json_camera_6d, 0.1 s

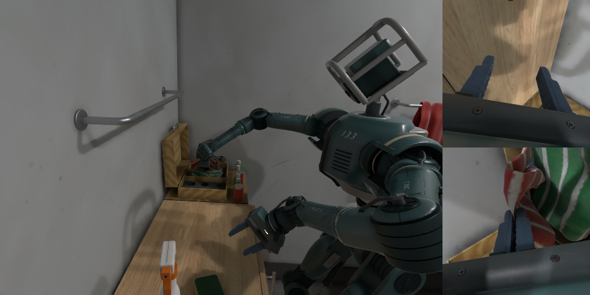R -81 58 1343, -5 20 98, -6 98 -20, 3. L 56 276 747, -69 55 47, -61 -79 4, 58. Base. Camera 585, 3 -95 -30
{"right": {"position": [-0.081, 0.058, 1.343], "rotation": [0.997, 0.068, 0.040, -0.058, 0.977, -0.204], "gripper": 0.003}, "left": {"position": [0.056, 0.276, 0.747], "rotation": [-0.400, 0.257, -0.880, -0.606, -0.794, 0.044], "gripper": 0.058}, "base": [0.000, 0.000, 0.000]}

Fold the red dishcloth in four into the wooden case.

{"right": {"position": [-0.090, 0.058, 1.339], "rotation": [0.998, 0.054, 0.045, -0.043, 0.979, -0.201], "gripper": 0.000}, "left": {"position": [0.056, 0.276, 0.747], "rotation": [-0.401, 0.257, -0.880, -0.606, -0.794, 0.044], "gripper": 0.058}, "base": [0.000, 0.000, 0.000]}
